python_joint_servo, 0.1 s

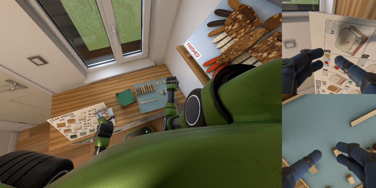R joints 29 -2 95 -27 -89 -96, 396 -414 895, 10 20 -97, 39 89 23, 24, tips 0 -21 145, 12 20 147, -12 20 147. L joints -29 -39 133 -26 -79 47, 365 228 1050, 87 33 -37, -39 0 -92, 18, tips 0 18 146, 12 -17 146, -12 -17 147. Torso joints 787. Base. Head -20 64. Camera 89 -21 1771, 40 -14 -90, -34 -94 0
right.servo_j([0.502, -0.043, 1.656, -0.466, -1.557, -1.668])
right.gripper.move(0.024)
right.move_thumb(0.000, -0.021, 0.145)
right.move_index(0.012, 0.020, 0.147)
right.move_middle(-0.012, 0.020, 0.147)
left.servo_j([-0.514, -0.688, 2.318, -0.446, -1.383, 0.821])
left.gripper.move(0.018)
left.move_thumb(0.000, 0.018, 0.146)
left.move_index(0.012, -0.017, 0.146)
left.move_middle(-0.012, -0.017, 0.147)
torso.move(0.787)
base.move(0.000, 0.000, 0.000)
head.move(-0.343, 1.125)

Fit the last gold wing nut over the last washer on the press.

right.servo_j([0.637, -0.095, 1.627, -0.552, -1.209, -2.019])
left.move_thumb(0.000, 0.017, 0.145)
head.move(-0.342, 1.125)
